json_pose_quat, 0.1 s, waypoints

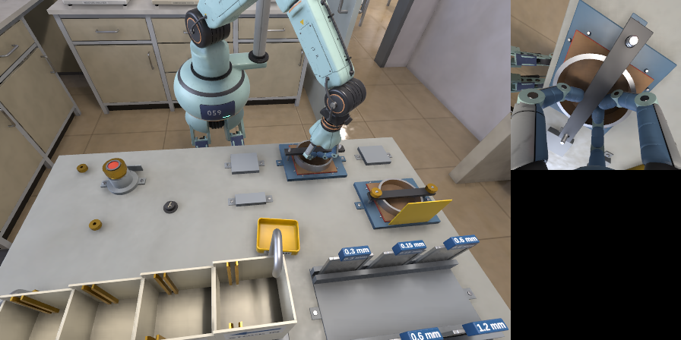R 427 268 866, -18 0 -98, 97 -13 -18, 16, tips 0 -27 132, 8 8 129, -7 8 130. Base. Camera 929 -84 1457, -62 18 -76, 24 97 4
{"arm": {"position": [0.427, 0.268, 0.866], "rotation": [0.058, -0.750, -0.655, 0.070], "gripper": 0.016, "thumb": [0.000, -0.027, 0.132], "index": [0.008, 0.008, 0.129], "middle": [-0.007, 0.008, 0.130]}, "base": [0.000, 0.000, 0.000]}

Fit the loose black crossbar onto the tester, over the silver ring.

{"arm": {"position": [0.426, 0.268, 0.865], "gripper": 0.002, "thumb": [0.000, -0.018, 0.127], "index": [0.005, 0.003, 0.125], "middle": [-0.005, 0.003, 0.125]}}
